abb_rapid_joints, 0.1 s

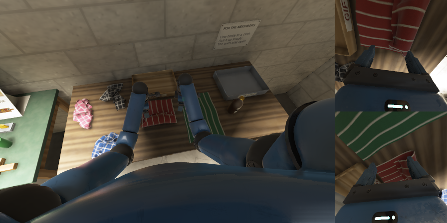R joints -3 17 91 1 -108 -68, 534 -188 125, 0 1 -100, -95 33 0, 85. L joints -21 20 85 -1 -104 111, 533 42 122, 4 0 -100, -100 0 -4, 85. Torso joints 777. Base. Camera 94 -12 865, 47 -9 -88, -19 -98 0
T_ROB_R: MoveAbsJ [-3.2,16.8,91.3,0.5,-107.9,-67.6], vmax, fine, tool0;
T_ROB_R: g_MoveTo 85.1;
T_ROB_L: MoveAbsJ [-21.3,20.5,85.4,-0.7,-103.9,111.2], vmax, fine, tool0;
T_ROB_L: g_MoveTo 85.0;
Set_torso [777.1];
Set_base [0.0,0.0,0.0];

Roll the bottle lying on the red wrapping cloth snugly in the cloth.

T_ROB_R: MoveAbsJ [1.4,12.8,97.6,0.4,-107.6,-64.3], vmax, fine, tool0;
T_ROB_R: g_MoveTo 88.1;
T_ROB_L: MoveAbsJ [-24.2,15.3,93.0,-3.1,-101.2,113.5], vmax, fine, tool0;
T_ROB_L: g_MoveTo 88.0;
